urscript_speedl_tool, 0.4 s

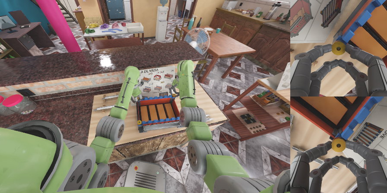R 244 598 508, 0 100 0, -72 0 70, 21, tips 18 -18 146, 18 19 146, -18 5 145, -18 -4 145. L -75 597 445, 0 100 0, 70 0 -71, 21, tips 19 18 146, 18 -19 146, -18 -5 145, -18 5 145. Base. Camera 1669, 0 78 63, 100 0 0

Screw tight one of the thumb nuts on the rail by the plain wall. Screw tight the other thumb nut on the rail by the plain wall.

speedl(in_tool([0.002, -0.012, 0.000, 0.00, -0.01, 0.74]), a=5) # right
rq_move(243) # right
set_thumb([0.000, 0.000, 0.000]) # right
set_index([0.000, 0.000, 0.000]) # right
set_middle([0.000, 0.000, 0.000]) # right
set_ring([0.000, 0.000, 0.000]) # right
speedl(in_tool([0.003, -0.014, 0.000, 0.01, 0.00, 0.73]), a=5) # left
rq_move(242) # left
set_thumb([0.000, 0.000, 0.000]) # left
set_index([0.000, 0.000, 0.000]) # left
set_middle([0.000, 0.000, 0.000]) # left
set_ring([0.000, 0.000, 0.000]) # left
set_base([0.000, 0.000, 0.000])
